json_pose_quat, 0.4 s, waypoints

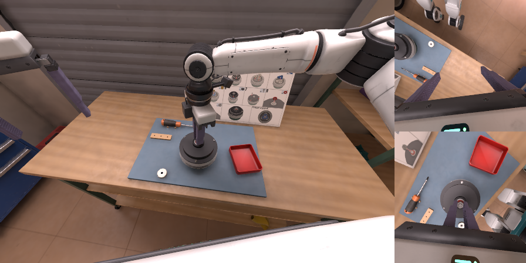R 436 -57 137, 0 0 -100, -98 -19 0, 18. L 420 300 289, 0 0 -100, -40 92 0, 128. Base. Head -8 49. Camera 147 -11 510, 65 -9 -75, -14 -99 0
{"right": {"position": [0.436, -0.057, 0.137], "rotation": [0.001, -0.770, 0.638, 0.001], "gripper": 0.018}, "left": {"position": [0.420, 0.300, 0.289], "rotation": [0.001, -0.205, 0.979, 0.000], "gripper": 0.128}, "base": [0.000, 0.000, 0.000], "head": [-0.143, 0.855]}

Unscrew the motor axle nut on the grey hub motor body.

{"right": {"rotation": [0.001, -0.888, 0.461, 0.001], "gripper": 0.001}, "left": {"position": [0.421, 0.300, 0.288]}}
